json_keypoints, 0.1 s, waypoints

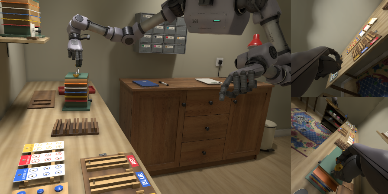R 495 -530 224, 0 0 -100, 41 91 0, 20, tips 15 29 124, 22 63 125, 5 65 125, -12 43 56, -28 40 51. L 472 387 221, 43 30 -85, -90 25 -36, 0, tips 32 -78 94, 26 -110 121, 5 -40 64, -11 -38 59, -27 -36 54. Base. Camera 1123 659 396, -68 -69 -26, -72 69 5
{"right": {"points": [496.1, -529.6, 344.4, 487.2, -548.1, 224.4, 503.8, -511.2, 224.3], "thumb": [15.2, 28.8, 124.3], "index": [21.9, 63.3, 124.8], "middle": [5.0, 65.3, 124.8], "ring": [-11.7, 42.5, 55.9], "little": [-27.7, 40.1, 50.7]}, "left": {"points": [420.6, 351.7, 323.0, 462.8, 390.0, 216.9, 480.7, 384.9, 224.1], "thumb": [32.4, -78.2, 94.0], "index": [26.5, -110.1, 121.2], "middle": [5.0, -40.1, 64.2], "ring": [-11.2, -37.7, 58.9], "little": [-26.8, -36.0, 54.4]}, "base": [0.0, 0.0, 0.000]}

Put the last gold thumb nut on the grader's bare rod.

{"right": {"points": [495.0, -530.7, 337.5, 488.6, -542.5, 217.5, 499.1, -519.1, 217.4], "thumb": [15.9, 41.5, 121.0], "index": [21.9, 58.4, 122.8], "middle": [5.0, 56.0, 121.3], "ring": [-11.6, 42.1, 56.0], "little": [-27.4, 39.7, 51.1]}, "left": {"points": [420.5, 351.7, 322.5, 462.6, 390.0, 216.4, 480.6, 384.9, 223.6], "thumb": [32.3, -78.2, 94.0], "index": [26.7, -109.6, 121.0], "middle": [5.0, -39.9, 65.0], "ring": [-10.8, -37.7, 58.9], "little": [-26.9, -36.0, 54.3]}, "base": [0.2, 0.2, 0.000]}
